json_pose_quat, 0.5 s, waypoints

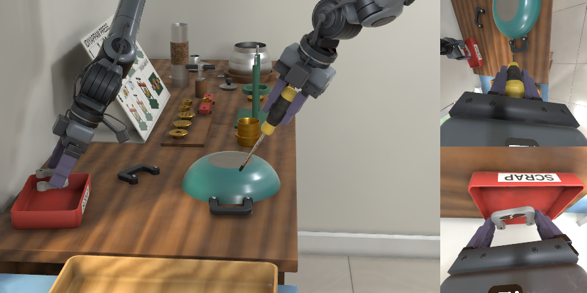R 461 -123 71, 48 -13 -87, 26 97 0, 85. L 124 188 232, 28 -41 -86, -50 70 -50, 30. Base. Camera 855 1260 643, -46 -82 -35, -87 49 -1
{"right": {"position": [0.461, -0.123, 0.071], "rotation": [0.255, 0.127, 0.958, -0.036], "gripper": 0.085}, "left": {"position": [0.124, 0.188, 0.232], "rotation": [0.075, -0.294, 0.920, -0.249], "gripper": 0.030}, "base": [0.000, 0.000, 0.000]}

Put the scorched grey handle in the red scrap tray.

{"right": {"position": [0.465, -0.115, 0.028], "rotation": [0.256, 0.123, 0.958, -0.034], "gripper": 0.075}, "left": {"position": [0.124, 0.189, 0.232], "gripper": 0.000}}
